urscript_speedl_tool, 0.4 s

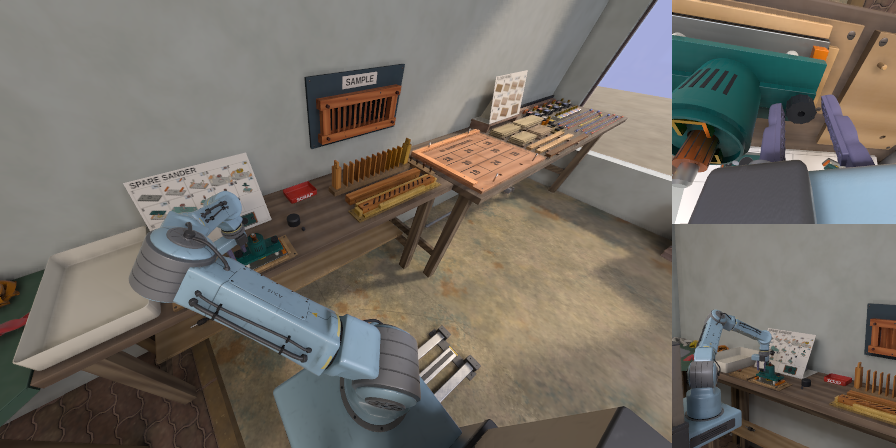R -333 618 506, 0 100 -1, -60 -1 -80, 34. Base. Camera 685, 0 70 72, 100 0 0

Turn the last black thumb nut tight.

speedl(in_tool([-0.030, 0.015, 0.000, 0.00, 0.00, -2.24]), a=5)
rq_move(135)
set_base([0.000, 0.000, 0.000])
